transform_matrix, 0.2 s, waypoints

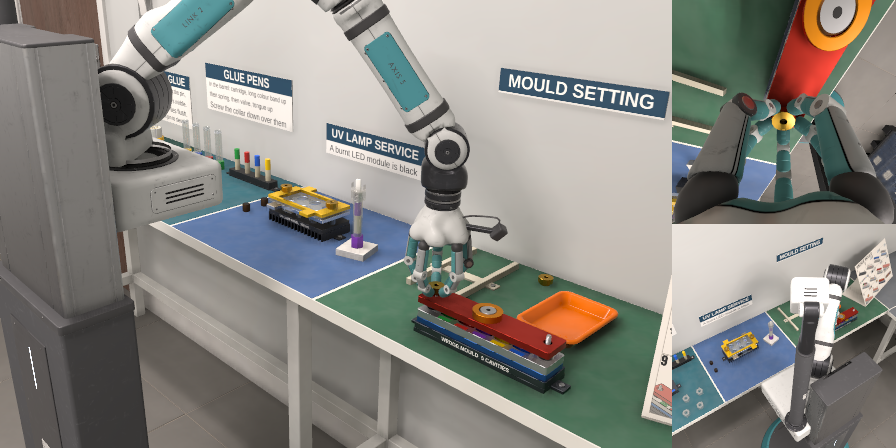R 403 -396 89, 0 0 -100, -85 53 0, 25, tips 0 -21 147, 19 -6 146, 12 17 147, -13 16 147, -20 -7 147. Base. Camera -470 -1050 633, 64 67 -37, 72 -69 1
matrix: -0.531 -0.848 0.003 0.403 -0.848 0.531 0.001 -0.396 -0.002 -0.002 -1.000 0.089; gripper: 0.025; thumb: 0.000 -0.021 0.147; index: 0.019 -0.006 0.146; middle: 0.012 0.017 0.147; ring: -0.013 0.016 0.147; little: -0.020 -0.007 0.147
base: 0.000 0.000 0.000

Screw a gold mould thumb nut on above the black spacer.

matrix: -0.407 -0.913 0.002 0.403 -0.913 0.407 0.002 -0.396 -0.002 -0.001 -1.000 0.089; gripper: 0.026; index: 0.020 -0.007 0.146; middle: 0.013 0.016 0.146; ring: -0.013 0.017 0.147; little: -0.021 -0.007 0.147
